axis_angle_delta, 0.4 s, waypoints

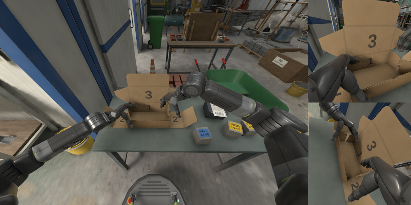R 443 -86 160, -11 -11 -99, 70 70 -15, 96, tips 15 -12 123, 21 106 124, 4 107 126, -12 107 122, -29 105 102. L 474 124 83, 15 -64 -76, -98 1 -20, 96, tips 15 29 115, 21 -104 125, 5 -107 125, -8 -110 120, -30 -106 101. Base. Head 0 45. Camera 93 0 599, 68 0 -73, 0 -100 0

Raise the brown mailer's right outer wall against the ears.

right position: -0.2 -6.8 0.8; rotation: 0.03 -0.05 1.00 10.7; thumb: 0.0 0.0 0.0; index: 0.0 0.0 0.0; middle: 0.0 0.0 0.0; ring: 0.0 0.0 -0.1; little: 0.0 0.0 0.0
left position: -0.2 0.0 -1.1; rotation: -0.08 -1.00 0.00 5.6; thumb: -0.4 0.0 0.0; index: 0.0 -0.1 0.0; middle: -0.1 0.1 0.0; ring: -0.3 0.3 0.2; little: 0.3 0.3 0.1
